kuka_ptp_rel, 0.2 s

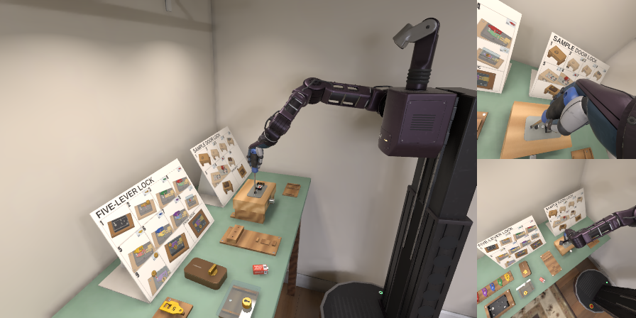R joints 101 2 -118 75 72 -77 122, 592 31 235, 7 10 -99, 76 -65 -1, 21, tips 10 21 104, 19 54 105, 4 54 105, -8 36 47, -18 35 43. Torso joints 766. Base. Camera 479 1021 652, 16 -92 -37, -99 -17 -2

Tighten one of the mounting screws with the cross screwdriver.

PTP_REL {A1 1.89, A2 3.13, A3 -0.78, A4 4.75, A5 -2.15, A6 6.22, A7 -6.99}
GRIP(5.8)
